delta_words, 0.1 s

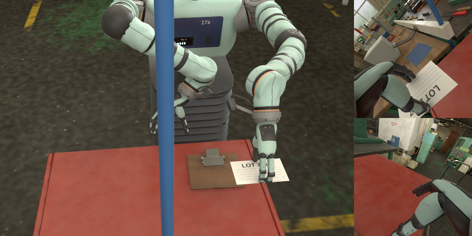R -17 794 926, -1 89 -45, -99 -6 -11, 81, tips 13 -10 103, 17 86 105, 4 90 106. L 202 708 691, -3 100 -2, -11 1 99, 58, tips 13 -5 105, 18 -74 105, 3 -75 105. Camera 909, 0 63 78, 100 0 0

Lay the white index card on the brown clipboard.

R left 55 up 16 near 5 tipleft 1t500500500i500504498m500499500 L left 8 down 12 away 15 tipaway 0 close 15t501485500i500509500m500505500
